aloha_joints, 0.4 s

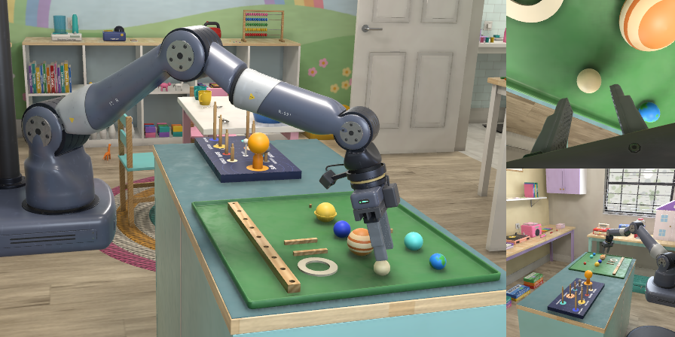R joints 37 66 37 0 59 0, 624 -427 58, 24 -18 -95, 60 80 0, 45. Torso joints 447. Base. Camera 104 -1400 523, 26 92 -29, 97 -26 3
[0.648, 1.149, 0.654, 0.002, 1.034, -0.005, 0.41, 0.447, 0.000, 0.000, 0.000]

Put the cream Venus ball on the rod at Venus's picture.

[0.645, 1.150, 0.668, 0.001, 1.020, -0.002, 0.41, 0.447, 0.000, 0.000, 0.000]
